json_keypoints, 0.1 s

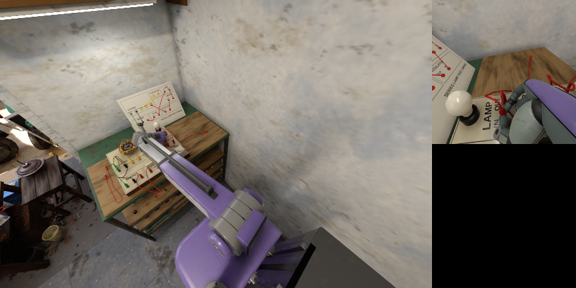R 812 -61 929, 69 -13 -71, -34 -93 -16, 0, tips 18 38 104, 19 59 104, 7 32 69, -8 28 64, -17 31 56. Base. Head -42 50. Camera 14 119 1673, 48 -43 -76, -67 -74 0
{"arm": {"points": [729.4, -45.4, 1014.7, 815.8, -51.6, 931.1, 809.1, -70.1, 927.8], "thumb": [18.2, 37.5, 103.8], "index": [19.3, 58.7, 104.5], "middle": [6.7, 31.9, 69.3], "ring": [-8.2, 28.4, 64.3], "little": [-16.9, 31.1, 56.2]}, "base": [0.0, 0.0, 0.000], "head": [-0.734, 0.866]}

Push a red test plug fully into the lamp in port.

{"arm": {"points": [729.5, -45.6, 1012.6, 816.0, -51.6, 929.1, 809.3, -70.1, 925.8], "thumb": [18.7, 43.9, 100.7], "index": [20.2, 52.4, 101.2], "middle": [6.6, 31.7, 69.9], "ring": [-8.6, 28.5, 62.8], "little": [-16.2, 31.1, 57.5]}, "base": [0.0, -0.2, 0.000]}
